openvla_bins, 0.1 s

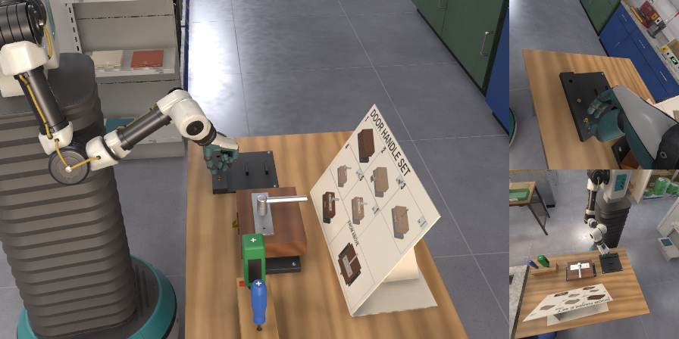R -98 -4 1599, -4 83 56, 71 -37 60, 14, tips 15 32 124, 24 61 125, 6 62 125, -10 40 66, -21 39 60. Base. Camera 1010, -1 -80 -60

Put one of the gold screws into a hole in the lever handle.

128 129 128 128 128 128 39 128 128 128 128 128 128 128 128 128 128 128 128 128 128 128 128 128 128
